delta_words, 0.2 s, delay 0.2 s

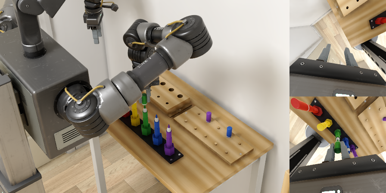R -55 1137 1368, 0 100 0, 99 0 14, 19. L -248 1085 1720, 1 100 0, -11 0 -99, 45. Base. Camera 1316, -3 64 77, 100 5 0

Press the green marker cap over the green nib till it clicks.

R down 31 tipaway 0 close 10 L right 0 B500500500
